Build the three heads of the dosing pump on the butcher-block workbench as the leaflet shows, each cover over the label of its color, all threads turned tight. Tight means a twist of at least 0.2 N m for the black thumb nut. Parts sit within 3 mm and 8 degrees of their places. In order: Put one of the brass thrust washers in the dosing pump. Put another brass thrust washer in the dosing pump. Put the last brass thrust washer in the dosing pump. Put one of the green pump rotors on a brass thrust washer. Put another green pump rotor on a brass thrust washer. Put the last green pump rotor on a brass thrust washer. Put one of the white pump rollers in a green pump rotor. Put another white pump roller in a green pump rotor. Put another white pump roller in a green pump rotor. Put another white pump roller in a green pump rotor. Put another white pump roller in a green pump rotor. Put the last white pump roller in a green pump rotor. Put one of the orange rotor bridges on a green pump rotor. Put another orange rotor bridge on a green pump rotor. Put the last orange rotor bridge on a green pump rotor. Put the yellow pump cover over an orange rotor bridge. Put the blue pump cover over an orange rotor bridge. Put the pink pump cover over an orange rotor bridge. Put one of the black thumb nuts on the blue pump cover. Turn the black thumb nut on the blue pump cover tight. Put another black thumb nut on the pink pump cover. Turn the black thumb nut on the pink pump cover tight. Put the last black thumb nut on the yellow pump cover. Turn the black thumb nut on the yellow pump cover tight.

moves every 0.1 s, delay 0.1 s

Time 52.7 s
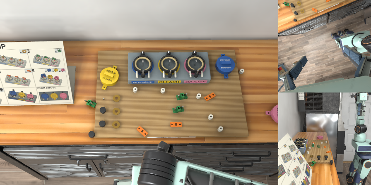C565 R507715274497600498600503494138e592670255

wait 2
Re501501506
Re501501510
R500501501e501501510
R499501500e501502510
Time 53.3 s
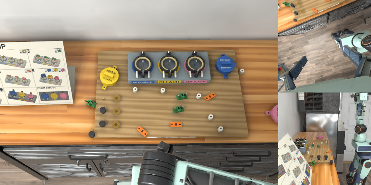C565 R507715274497600499600503494138e592671257

R499501500500500500460e501502512
R501504505500500500460e502501507
R503510512500500500460
R505519521500500500460
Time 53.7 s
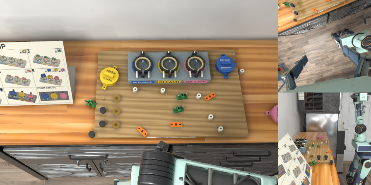C565 R507716274497600499600503494130e593671261

R505527530500500500460
R506531535500500499460
R507532536500500499460e499500503
R507533536501500500467e498500503
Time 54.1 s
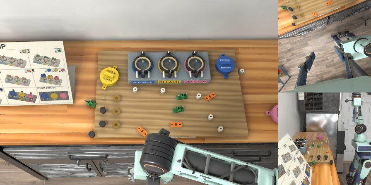C565 R510727287498600498600502494075e594672261

R508533538501500500500e493500499
R507532537e489500500
R506533537e494503516
R505534537500500500500e502508534
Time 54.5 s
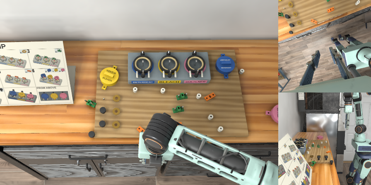C565 R513741303498600499600502493042e591672262

R506535538500501499500e504512540
R506534537
R505534536
R505533537
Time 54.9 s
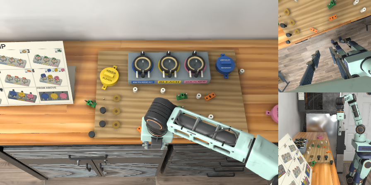C565 R516756320499600498600501492042e591677278

R506533537501500500500
R505533536
R505532537502500500500
R505532537
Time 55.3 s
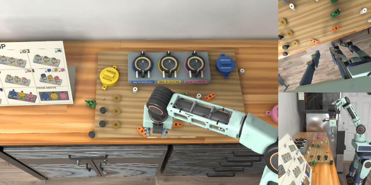C565 R518770337499600499600500492042e594687297

R504530534
R504525529
R503518521
R501510511
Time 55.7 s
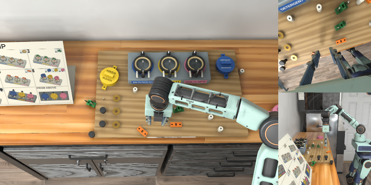C565 R521783352500600499600500491042e599707316

hold
R500500501
hold
hold
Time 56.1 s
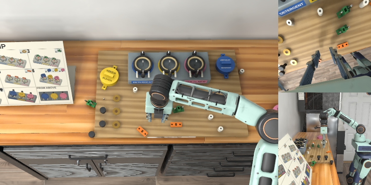C565 R522786355500600500600500491042e601713320

B501502500
B504507501
B509513502
B513519502
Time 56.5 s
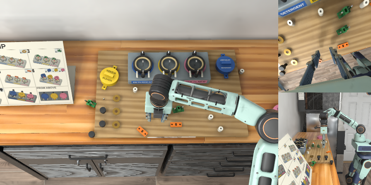C565 R521786356500600500600500491042e599713321

B516525502
B518529503
B520531503
B521533503
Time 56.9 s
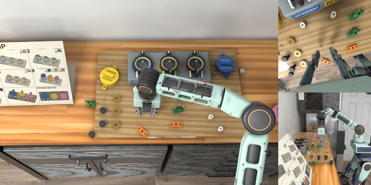C565 R509786362500600500600500492042e588713328

B521534504
B521534504
B521533504
B519530503
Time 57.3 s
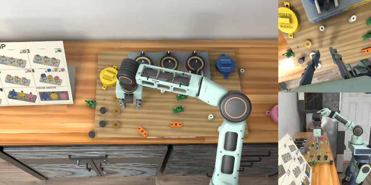C565 R493786371500600500600500493042e572713338

B517526503
B514521502
B511516502
B507511501
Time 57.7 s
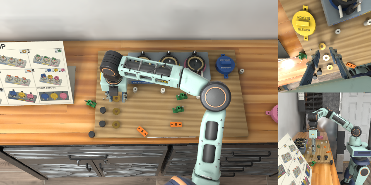C565 R480786378500600500600500494042e560713345

hold
hold
hold
hold
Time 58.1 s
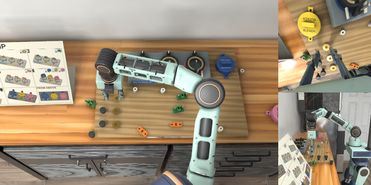C565 R477786380500600500600500494042e557713347

hold
hold
hold
R498503500
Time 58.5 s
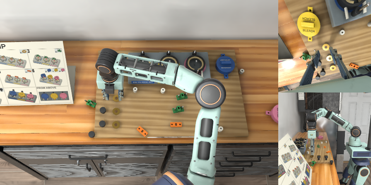C565 R477786380500600500600500494042e557713347

R497504500
R499504502
hold
hold
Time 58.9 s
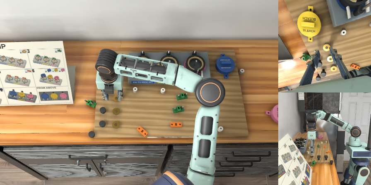C565 R477787380500600500600500494042e558719350

hold
R501493500
R505486500
R515482500
